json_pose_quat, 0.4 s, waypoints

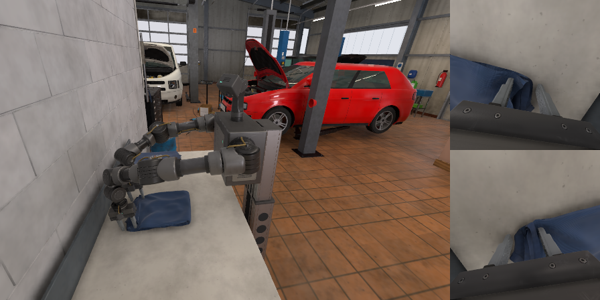R 593 -129 18, -16 0 -99, -99 0 16, 54. L 595 106 18, -16 0 -99, 99 0 -16, 47. Base. Camera 330 976 805, -21 -89 -40, -98 21 4
{"right": {"position": [0.593, -0.129, 0.018], "rotation": [0.057, 0.706, -0.704, -0.057], "gripper": 0.054}, "left": {"position": [0.595, 0.106, 0.018], "rotation": [0.057, -0.705, -0.705, 0.055], "gripper": 0.047}, "base": [0.000, 0.000, 0.000]}

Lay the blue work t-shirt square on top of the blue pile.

{"right": {"position": [0.585, -0.129, 0.016], "rotation": [0.055, 0.707, -0.703, -0.055], "gripper": 0.034}, "left": {"position": [0.590, 0.105, 0.016], "gripper": 0.032}}
